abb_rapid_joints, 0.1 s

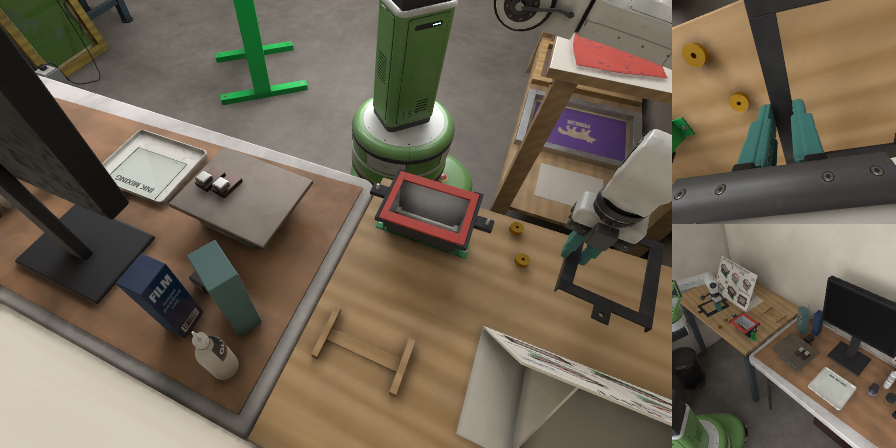R joints -36 87 91 100 -87 -90 -12, 770 -119 90, 0 0 -100, 79 61 0, 20. Torso joints 313. Base. Camera 957 -636 692, -55 18 -81, 35 94 -3
MoveAbsJ [-36.2,87.4,90.6,100.5,-87.2,-89.9,-12.1], vmax, fine, tool0;
g_MoveTo 19.8;
Set_torso [313.2];
Set_base [0.0,0.0,0.0];

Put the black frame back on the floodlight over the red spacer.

MoveAbsJ [-35.7,91.4,87.0,101.6,-91.9,-92.7,-5.1], vmax, fine, tool0;
g_MoveTo 0.4;
Set_torso [311.0];
